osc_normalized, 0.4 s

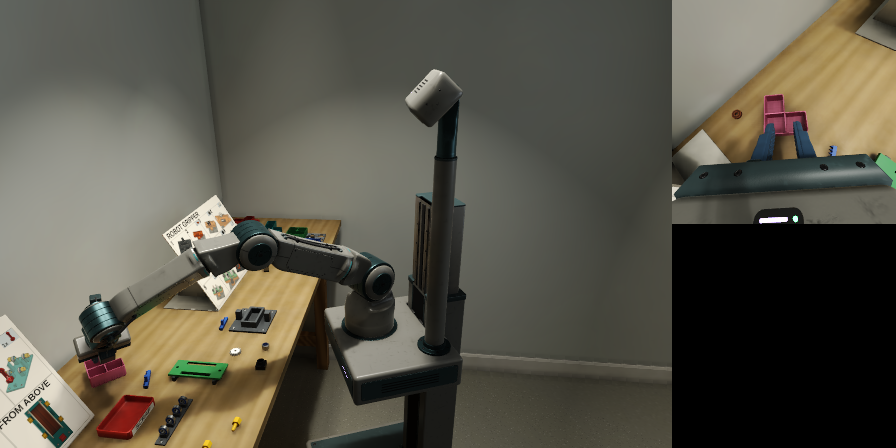R 767 46 89, 26 -60 -76, -92 -39 -1, 26. Base. Camera 416 1083 771, -22 -91 -35, -97 24 -2

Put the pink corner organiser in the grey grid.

[0.053, -0.137, -0.218, 0.000, -0.001, -0.013, 0.53, 0.000, 0.000, 0.000]
